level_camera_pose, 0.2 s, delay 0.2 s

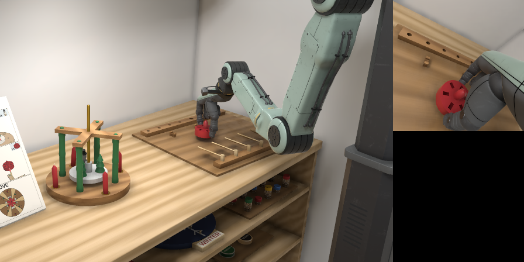R 81 677 1767, 0 100 1, -43 -1 90, 43, tips 19 13 149, 19 97 150, 8 53 76, -14 51 68. Base. Camera 726, 3 36 93, 100 -7 0
R520669692500600501457499590043t500500500i500500500m500500500r500500500 B500500500

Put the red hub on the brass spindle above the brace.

R520659692500600501457499590028t501521498i502479498
